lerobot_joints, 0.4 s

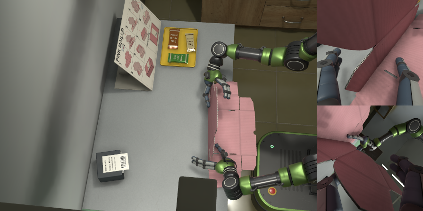R joints 12 13 66 61 -80 -151, 519 -92 139, -23 97 -6, -70 -13 70, 90, tips 0 -53 146, 12 54 147, -12 54 147. L joints 13 2 71 59 -87 -18, 547 130 38, 71 -58 -39, -70 -64 -32, 126, tips 0 71 147, 12 -74 147, -12 -74 147. Torso joints 697. Base. Camera 595 726 1831, 10 -41 -91, -99 -11 -6
{"right_j1.pos": 12.3, "right_j2.pos": 13.2, "right_j3.pos": 66.1, "right_j4.pos": 61.5, "right_j5.pos": -79.5, "right_j6.pos": -151.4, "right_grip.pos": 71, "right_thumb_x.pos": 0.0, "right_thumb_y.pos": -53.1, "right_thumb_z.pos": 145.7, "right_index_x.pos": 11.5, "right_index_y.pos": 54.0, "right_index_z.pos": 146.8, "right_middle_x.pos": -11.5, "right_middle_y.pos": 54.0, "right_middle_z.pos": 146.8, "left_j1.pos": 13.5, "left_j2.pos": 2.0, "left_j3.pos": 70.6, "left_j4.pos": 59.3, "left_j5.pos": -87.0, "left_j6.pos": -18.2, "left_grip.pos": 100, "left_thumb_x.pos": 0.0, "left_thumb_y.pos": 71.0, "left_thumb_z.pos": 147.3, "left_index_x.pos": 11.5, "left_index_y.pos": -74.1, "left_index_z.pos": 146.5, "left_middle_x.pos": -11.5, "left_middle_y.pos": -74.1, "left_middle_z.pos": 146.5, "t1.pos": 696.8, "forward.pos": 0.0, "left.pos": 0.0, "turn_left.pos": 0.0}

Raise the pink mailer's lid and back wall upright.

{"right_j1.pos": 12.2, "right_j2.pos": 13.3, "right_j3.pos": 65.9, "right_j4.pos": 61.4, "right_j5.pos": -79.6, "right_j6.pos": -151.2, "right_grip.pos": 71, "right_thumb_x.pos": 0.0, "right_thumb_y.pos": -52.0, "right_thumb_z.pos": 145.7, "right_index_x.pos": 11.5, "right_index_y.pos": 54.2, "right_index_z.pos": 146.5, "right_middle_x.pos": -11.5, "right_middle_y.pos": 54.2, "right_middle_z.pos": 146.5, "left_j1.pos": 11.1, "left_j2.pos": 13.9, "left_j3.pos": 56.4, "left_j4.pos": 48.3, "left_j5.pos": -95.2, "left_j6.pos": -32.8, "left_grip.pos": 100, "left_thumb_x.pos": 0.0, "left_thumb_y.pos": 79.3, "left_thumb_z.pos": 143.5, "left_index_x.pos": 11.5, "left_index_y.pos": -74.1, "left_index_z.pos": 146.5, "left_middle_x.pos": -11.5, "left_middle_y.pos": -74.1, "left_middle_z.pos": 146.5, "t1.pos": 695.6, "forward.pos": 0.0, "left.pos": 0.0, "turn_left.pos": 0.0}
